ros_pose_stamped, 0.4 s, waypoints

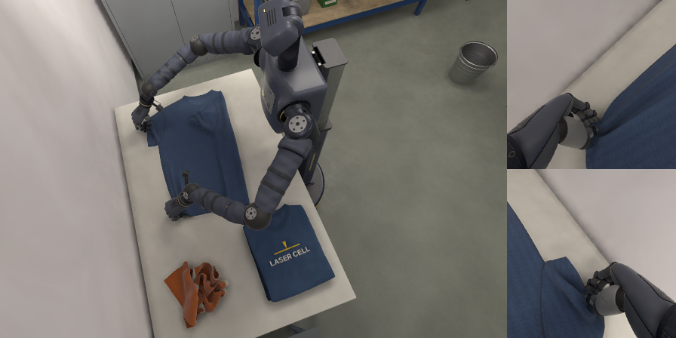R 684 -261 822, -1 0 -100, 91 42 -1, 0, tips 17 47 121, 24 60 126, 4 57 124, -12 54 122, -28 55 109. L 610 221 815, -1 0 -100, -100 6 1, 0, tips 16 -43 122, 25 -58 125, 4 -58 125, -13 -53 122, -28 -54 109. Base. Camera 362 736 2113, -9 -42 -90, -96 28 -4
right_pose: {position: {x: 0.6845, y: -0.2612, z: 0.8217}, orientation: {x: -0.539, y: -0.842, z: 0.002, w: 0.002}}
right_gripper: {position: 0.0000}
right_thumb: {thumb_x: 0.0175, thumb_y: 0.0472, thumb_z: 0.1207}
right_index: {index_x: 0.0239, index_y: 0.0598, index_z: 0.1257}
right_middle: {middle_x: 0.0040, middle_y: 0.0566, middle_z: 0.1240}
right_ring: {ring_x: -0.0124, ring_y: 0.0538, ring_z: 0.1217}
right_little: {little_x: -0.0276, little_y: 0.0553, little_z: 0.1094}
left_pose: {position: {x: 0.6100, y: 0.2209, z: 0.8151}, orientation: {x: 0.685, y: -0.728, z: -0.003, w: 0.002}}
left_gripper: {position: 0.0002}
left_thumb: {thumb_x: 0.0158, thumb_y: -0.0431, thumb_z: 0.1217}
left_index: {index_x: 0.0251, index_y: -0.0584, index_z: 0.1253}
left_middle: {middle_x: 0.0044, middle_y: -0.0583, middle_z: 0.1252}
left_ring: {ring_x: -0.0125, ring_y: -0.0526, ring_z: 0.1220}
left_little: {little_x: -0.0278, little_y: -0.0539, little_z: 0.1090}
base: {forward: 0.0000, left: 0.0000, turn_left: 0.000}

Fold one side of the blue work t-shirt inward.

right_pose: {position: {x: 0.6756, y: -0.2606, z: 0.8520}, orientation: {x: -0.570, y: -0.822, z: -0.015, w: -0.011}}
right_thumb: {thumb_x: 0.0197, thumb_y: 0.0714, thumb_z: 0.1065}
right_index: {index_x: 0.0199, index_y: 0.0396, index_z: 0.1171}
right_middle: {middle_x: 0.0044, middle_y: 0.0495, middle_z: 0.1207}
right_ring: {ring_x: -0.0124, ring_y: 0.0542, ring_z: 0.1217}
right_little: {little_x: -0.0274, little_y: 0.0557, little_z: 0.1094}
left_pose: {position: {x: 0.6070, y: 0.2213, z: 0.8231}, orientation: {x: 0.685, y: -0.728, z: 0.014, w: -0.010}}
left_gripper: {position: 0.0000}
left_thumb: {thumb_x: 0.0197, thumb_y: -0.0719, thumb_z: 0.1056}
left_index: {index_x: 0.0200, index_y: -0.0384, index_z: 0.1163}
left_middle: {middle_x: 0.0044, middle_y: -0.0479, middle_z: 0.1207}
left_ring: {ring_x: -0.0125, ring_y: -0.0523, ring_z: 0.1219}
left_little: {little_x: -0.0277, little_y: -0.0538, little_z: 0.1091}
base: {forward: 0.0001, left: 0.0000, turn_left: 0.000}
